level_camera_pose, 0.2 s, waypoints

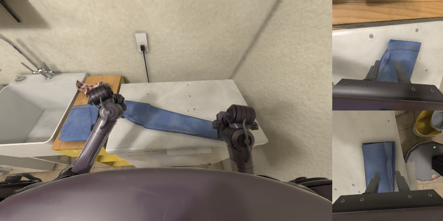R 250 522 224, 2 99 15, -13 15 -98, 39. L -241 523 336, 3 97 23, 13 -23 96, 40. Base. Head 0 56. Camera 1452, 0 83 56, 100 0 0
R562630306502599515487515402039 L440631334503597523513477596040 B500500500 E500500

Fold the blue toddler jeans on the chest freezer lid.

R562629306502599515487515402039 L440630334503597524513476596040 B499500500 E498500
